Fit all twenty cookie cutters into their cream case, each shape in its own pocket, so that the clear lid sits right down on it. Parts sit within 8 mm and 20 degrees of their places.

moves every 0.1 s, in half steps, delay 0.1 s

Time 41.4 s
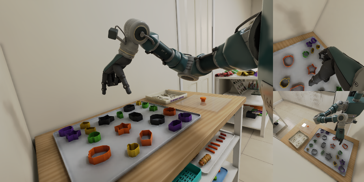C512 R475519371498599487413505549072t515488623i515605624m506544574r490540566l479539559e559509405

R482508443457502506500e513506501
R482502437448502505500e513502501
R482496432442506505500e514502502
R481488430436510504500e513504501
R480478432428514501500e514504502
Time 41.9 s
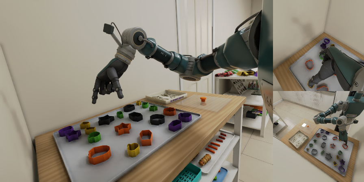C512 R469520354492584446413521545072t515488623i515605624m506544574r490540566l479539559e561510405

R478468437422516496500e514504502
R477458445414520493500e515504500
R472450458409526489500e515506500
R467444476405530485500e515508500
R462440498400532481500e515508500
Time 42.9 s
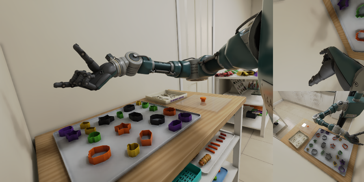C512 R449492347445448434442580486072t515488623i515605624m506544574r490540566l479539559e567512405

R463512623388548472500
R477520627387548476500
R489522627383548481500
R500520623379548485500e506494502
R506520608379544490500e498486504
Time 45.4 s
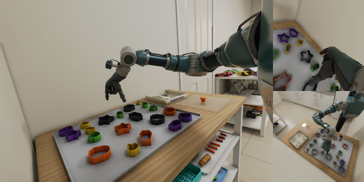C512 R467536411500600500419500558072t515488623i515605624m506544574r490540566l479539559e567506406

hold
hold
hold
R502498496
R502496494
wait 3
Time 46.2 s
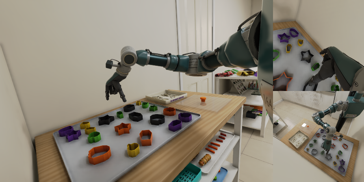C512 R467536410500600500419500559072t515488623i515605624m506544574r490540566l479539559e568506406

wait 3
R495500496500504500500t500505502i500490502
R485500494500512500500t500510502i500484502
R463498489500526500500t500511501i500484501
R441498485500542500500t500512500i500489500
R418506480501556498500t500510500i500490500
R404512476501568498500t500511500i500495500
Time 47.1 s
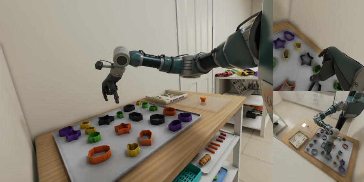C512 R460536409500600499431500573050t515500625i515587625m506544574r490540566l479539559e557508404

R399526477500574500500t500510500i500496500e355504437
R401538477502572501500t500504500i500495500r500500499e359500421
R411544479502566501500t501515499i502482498m500500498r500500498l500500498e370498411
R424544480502556501500t500502500i500499500m501500500r500501500l500500501
R448534485502540501500m500500501r500500501l500500501
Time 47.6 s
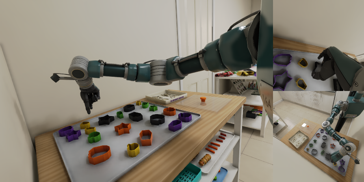C512 R434544403500600499488501599030t515514625i516575625m506544574r490540565l479539559e519509386

R468520489502526501500
R484508496502514501500
Ri500501500
hold
hold
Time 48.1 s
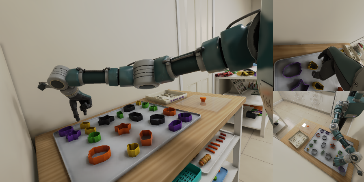C512 R425549401500600500510500599032t515514625i515579626m506543575r490540566l478539560e507507374

hold
R503508497t500503500i500498500
R505518498t500508499i500492499m500500499r500500499l501500499
R506528500t500502500i500498500m501500500r500500499l501500500
R504534500r500501500
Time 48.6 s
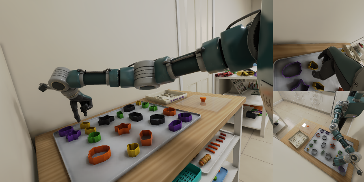C512 R426551402500600500510500599028t515517625i515577625m506543574r490540566l479539560e507508374

R505532498r500500501
R503522497m499500500
R503510499m499500500
hold
R502498496
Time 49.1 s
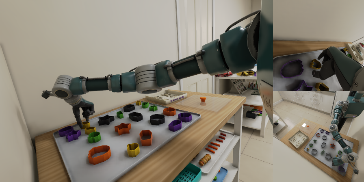C512 R426558402500600500510500599029t515517625i515577626m506543574r490540567l479539560e508512374

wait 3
R501502498500498500500t500506500i500495500
R501506498
R501506498i500495500
R501504498t500505500i500494500
Rt500505500i500494500
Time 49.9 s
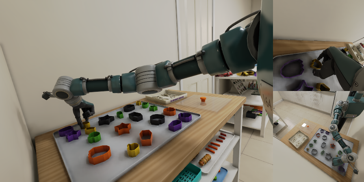C512 R426559402500600500509500600021t515522625i515573626m506543574r490540567l479539560e508512373

Rt500505500i500494500
Rt500501500i500498500
Rt500505499i500494499m500500499r500500499l500500499
Rt501509497i501490497m500500497r500500497l500500498
Rt500512497i501488497l500500497
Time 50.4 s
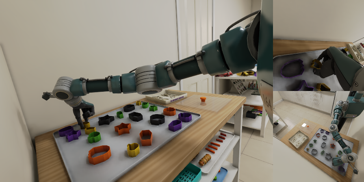C512 R426560402500600500509500600015t515525625i515568626m506543574r490540566l479539559e508512373

Rm500500497r500500497
R502496496t500513497i501488497m500500497r500500497l501501497
R502490496t501513497m500500497r500500497
R502478496m500500497r500500497l501501498
R503462497m500500497r500500497l500500498
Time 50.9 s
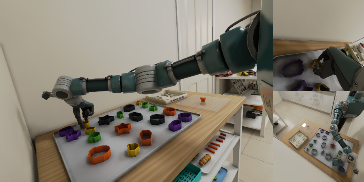C512 R426559402500600500509500600014t515526624i515567625m506544569r490540561l479540555e508512373

R503444499
R506432500500496500500i502488497m500500497r500501497l500500498
R517442507500486500500e523476533
R534464518500472500500
R557482536500450500500m500501498r499501499l500501499
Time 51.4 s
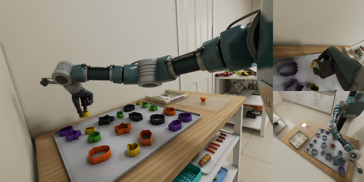C512 R428545403500600500502500600014t515526624i515567625m506544565r491541557l479540552e510507378

R576494548500432500500
R588500553500420500500
R592500555498416499500r500501499l500501499
R591498556498414499500e648494556
R591498556497414501500e641484540
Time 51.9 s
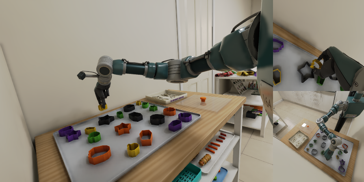C512 R450544418501600500439501579015t515526624i515567625m506545563r490542556l478542551e543510400

R590500556497416501500
R586500554499418502500
R581500555499422502500
R581498555500424500500
R581498555500424500500
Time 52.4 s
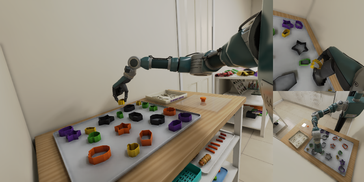C512 R473544433501600499401501516015t515526624i515567625m506545563r490542556l478542551e573506406

R583498555500420500500
R580498552499422502500
R574498547499428502500
R560498537500440500500
R540496523501458498500
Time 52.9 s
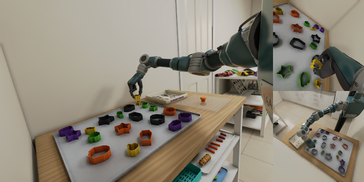C512 R495544448500600499413499450015t515526624i515567625m506545563r490542556l478542551e572505406

R522498509501476498500
R510498502501490498500
R505498498
hold
R502500496
hold
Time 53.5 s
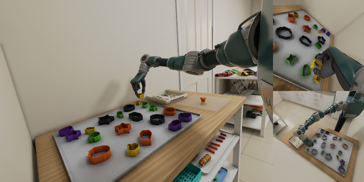C512 R499543451500600499422500437015t515526624i515567625m506545563r490542556l478542551e566504407

hold
hold
B500498496
B500491483
B499481464
B499473450
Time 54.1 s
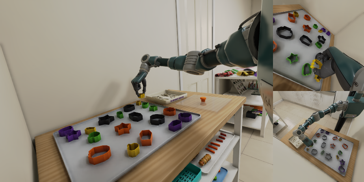C512 R502543452501600499421500439015t515526624i515567625m506545563r490542556l478542551e569504408

B499471446
B499475453
B499483469
hold
hold
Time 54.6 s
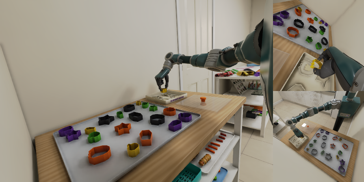C512 R542544473500600499412499453015t515526624i515567625m506545563r490542556l478542551e598504416

hold
hold
hold
hold
hold
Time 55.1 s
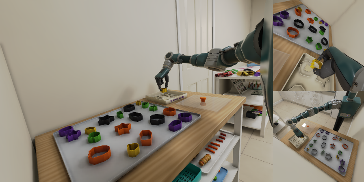C512 R540544472500600499412500453015t515526624i515567625m506545563r490542556l478542551e597504416

hold
R499502496
R501506496
R501510496
R503510495
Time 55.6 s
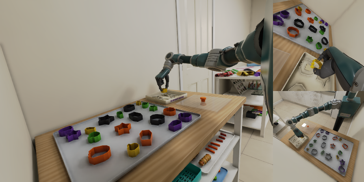C512 R540544472500600499412500453015t515526624i515567625m506545563r490542556l478542551e598504416

R503508495
R505506495
R503508496502500500500
R503510496
R503512496
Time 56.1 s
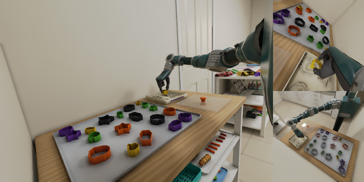C512 R541547472500600500412500453015t515526624i515567625m506545563r490542556l478542551e599505416

R501512494
R501510494
R501506496
hold
R499500496
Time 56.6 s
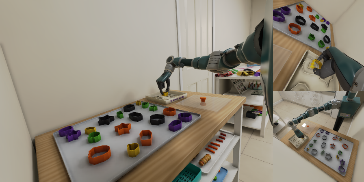C512 R541550472500600500412500453015t515526624i515567625m506545563r490542556l478542551e599506415

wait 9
R501498494
hold
hold
hold
R501500494
R502504490500498500500
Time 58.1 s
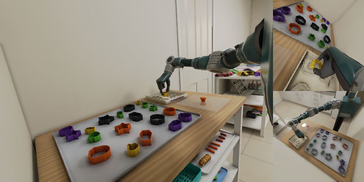C512 R541551472500600500412500453015t515526624i515567625m506545563r490542556l478542551e599507415

R502506490
R502506492
R501506494
R501508496
R501508496
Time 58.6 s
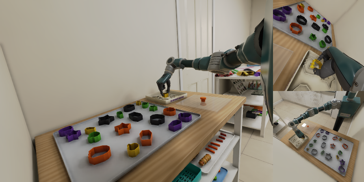C512 R542553471500600500412500452015t515526624i515567625m506545563r490542556l478542551e600508415

R501508496
R501508496
R501508496
R501508496
R499508496
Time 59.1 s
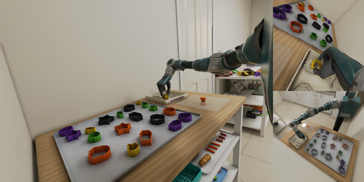C512 R542555471500600500412500452015t515526624i515567625m506545563r490542556l478542551e600509415

R499508496
R501508496
R501508496
R501508496
R501508496
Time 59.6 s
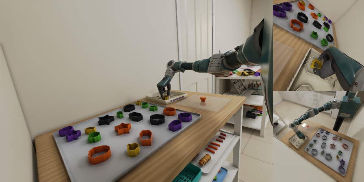C512 R542558471500600500412500452015t515526624i515567625m506545563r490542556l478542551e600510414

R501506496
R501504496
hold
hold
Rt501508498i501491498r500501500
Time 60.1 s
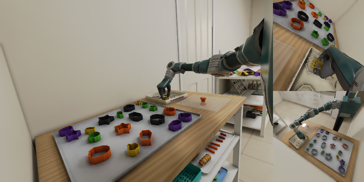C512 R542560471500600500412500452016t515525624i515567626m506545563r490543556l478542551e599510414

Rt500502500i500497500r500501500
Rt500499500i500501500r500499500
Rt500499500i500501500r500499500
Rt500498500i500502500
Rt500498500i500502500
Rt500494500i500507500m500499502r500500502l500499501
Rt500496500i500505500m500499506r500500504l500498504
Rm500498507r500499503l500499503
Rm500500506r500499506l501499505
Rm500500505
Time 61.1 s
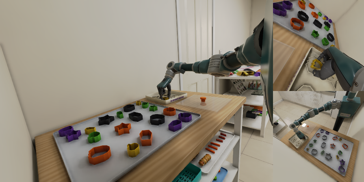C512 R542560471500600500412500452025t514519624i515575626m506543568r490541559l478540554e599510414

Rm500501504r500500504l500500503
R499494496r500500502l500500502
R501482496r500500502l500500502
R499466496m500500501
R493450495502504500500
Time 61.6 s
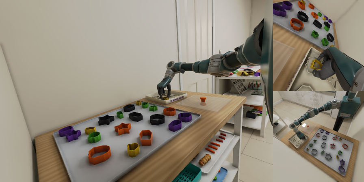C512 R542559471500600500412500452025t514519624i515575626m506543574r490540565l478540558e600510414

R481444494500512500500l501499501
R457454491500528500500
R429472488500542500500e502496500
R405488483500556500500
R391498482502568500500
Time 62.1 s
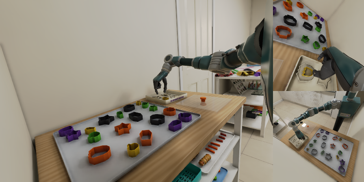C512 R532547470501600500405500470025t514519624i515575626m506543574r490540566l479539560e601507415

R384508481502572500500
R385512481502570502500
R395512483502564502500
R411510486502554502500
R437506489502540502500
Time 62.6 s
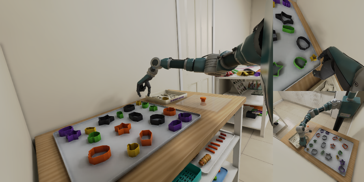C512 R503549466501600500405501531025t514519624i515575626m506543574r490540566l479539560e594510415

R463504493502524500500
R485502495500512500500
R495500497
hold
hold
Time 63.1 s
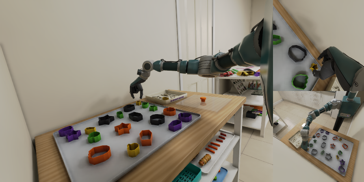C512 R493551465500600500414500550025t514519624i515575626m506543574r490540566l479539560e587510415

hold
R501506496i500498500
R503516496t501505499i501493499m500500499l500500499
R502526498500502500500t500503500i500497500m500501500l500501500
R502530498t501504499i501496499e500506498
R500526498t500500501i500501500m500500501l500500501
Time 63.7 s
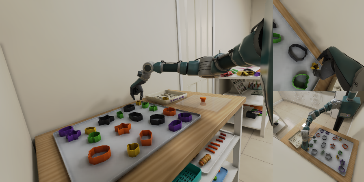C512 R494554465500600500414500551020t515522624i515571625m506543573r490540566l479539559e587512415

R500516498502500500500t500499500
R501508496
hold
hold
hold
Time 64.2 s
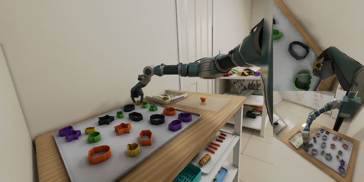C512 R494558465500600500414500551021t515521624i515571625m506543574r490540566l479539560e588513414

R500504498t500505500i499496500
R500506498
R499506496i500495500
R499502496t500503500i500495500
Rt500503500i500495500
Rt500503500i500495500
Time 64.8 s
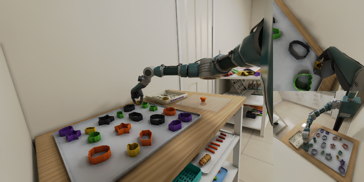C512 R494560465500600500414500551013t515526624i515566625m506543574r490540566l479539560e587513414

Rt500504500i501495500
Rt500504500i501494500
Rt500502500i500496499l500500499
Rt501507498i501493497m500500498r500500498l500500498
R500498498t501511497i502489496m500500497r500500497l501500497
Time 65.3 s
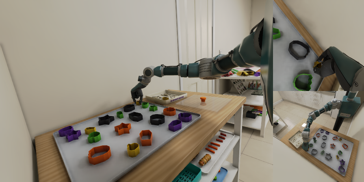C512 R494560465500600500414500551009t515528625i515562626m506543574r490540566l479539560e587513414

R500484498m500500497
R501466496t501512497m500500497r500500497l501500497
R502450498i501489497m500500497r500500497
R510444502498502500500m500500497l500500498
R524454515498504500500m500500497r500500497l500500498
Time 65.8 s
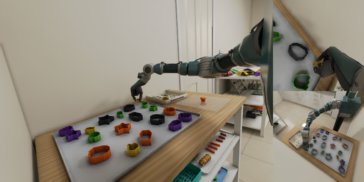C512 R494554465500600500414500551008t515529624i516561625m506544570r490540561l479539556e587511415

R539470528500506500500
R560484545500508500500m500500497r500501497l500501498
R576494556500510500500
R584500562500512500500m500500497l500501498
R582498561500512498500m500500497r499501499e529486500
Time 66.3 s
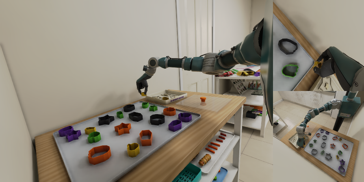C512 R506547475500600499417500556008t515529624i515561626m507544566r491541558l479540553e594508415

R573498553500510498500
R561498543500508500500
R547502532500506500500m500501499r500501499l500501499
R533504521500504500500
R518508512
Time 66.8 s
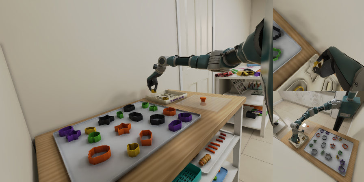C512 R525547489500600499422501563008t515529624i515561626m507544563r490542557l478541551e600506415

R507512504502502498500
R502514498
R501514496
R501512496
hold
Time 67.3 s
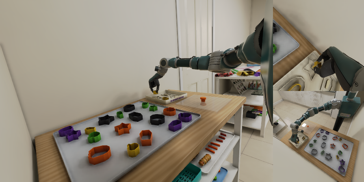C512 R527551491501600500423501564008t515529624i515561626m507545562r490542556l478541551e600507415

R501500496
R501498496500500502500
hold
hold
hold
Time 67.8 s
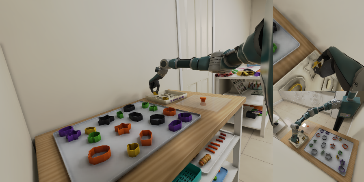C512 R527552491500600499423500564008t515529624i515561626m507545562r490542556l478541551e601507415

R498500498
R498504500500504500500
R498506502
R500508500
R501510496
R499510496
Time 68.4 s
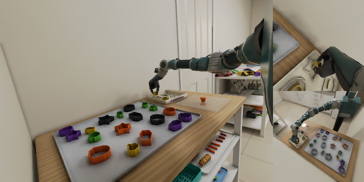C512 R527554492500600499425501566008t515529624i515561626m507545562r490542556l478541551e600508415

R501508496
R501510496
R501510496
R499508496
R499508496
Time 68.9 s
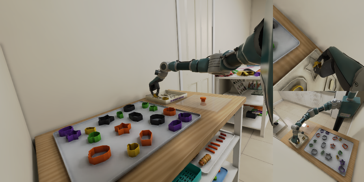C512 R527557492500600499424501566008t515529624i515561626m507545562r490542556l478541551e599509415

R501510496
R500508498
R500506498
R501502496
hold
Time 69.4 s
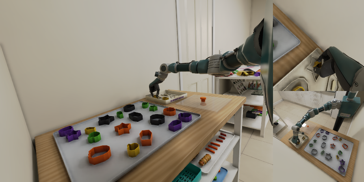C512 R527559492500600499424500565008t515529624i515561626m507545562r490542556l478541551e599510414

hold
hold
R501500496t501509498i501492498r500501500
Rt500503499i500497499r500501500
Rt500499500i500501500r500499500
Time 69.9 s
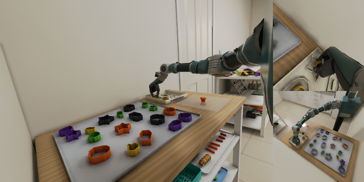C512 R527560492500600499424500566009t515529624i515561626m507545562r490543556l478541551e599510414

Rt500499500i500501500r500499500
Rt500498500i500502500
Rt500498500i500502500
Rt500494500i500507500m500500502r500500501l500499501
R499496496t500490500i500511500r500498503l501497503
R499482496t500486500i500515500m500499506r500499506l501498505
R499464496t500483500i500517500m500500506
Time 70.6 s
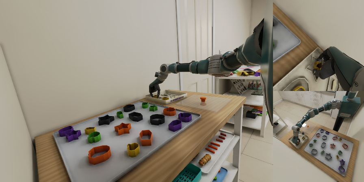C512 R527560492500600499424501566023t515520624i515572626m507545564r490541558l479539553e599510414

R498450491t500489500m500500506r500500503l500500502
R489444482500498500500m499500506r500500502l500501503
R471454462500494500500r500500502
R453470440500490500500l500500503e500494502
R435486418500488500500r500500502e500498500
